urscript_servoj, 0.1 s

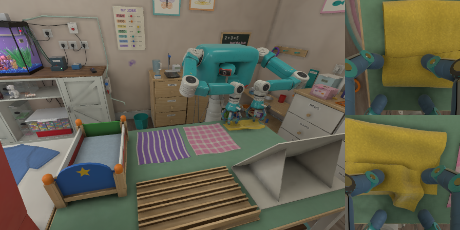R joints 66 37 -75 116 -117 88 47, 366 -102 22, 10 0 -100, -71 -70 -7, 57, tips 0 -35 123, 36 0 123, 0 35 123, -36 0 123. L joints 66 32 -75 113 -118 89 47, 371 77 23, 11 1 -99, 70 -71 7, 58, tips 0 36 123, 36 0 123, 0 -36 123, -36 0 123. Torso joints 393. Base. Camera 1100 -691 546, -84 23 -50, 25 97 3
servoj([1.1444, 0.6438, -1.3166, 2.0269, -2.0416, 1.5372, 0.8122]) # right
rq_move(139) # right
set_thumb([0.000, -0.035, 0.123]) # right
set_index([0.036, 0.000, 0.123]) # right
set_middle([0.000, 0.035, 0.123]) # right
set_ring([-0.036, 0.000, 0.123]) # right
servoj([1.1601, 0.5617, -1.3101, 1.9656, -2.0547, 1.5601, 0.8158]) # left
rq_move(138) # left
set_thumb([0.000, 0.036, 0.123]) # left
set_index([0.036, 0.000, 0.123]) # left
set_middle([0.000, -0.036, 0.123]) # left
set_ring([-0.036, 0.000, 0.123]) # left
set_torso([0.393])
set_base([0.000, 0.000, 0.0000])

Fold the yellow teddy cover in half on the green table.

servoj([1.1459, 0.6358, -1.3175, 2.0222, -2.0425, 1.5388, 0.8153]) # right
set_thumb([0.000, -0.035, 0.122]) # right
servoj([1.1616, 0.5524, -1.3118, 1.9615, -2.0566, 1.5617, 0.8209]) # left
rq_move(137) # left
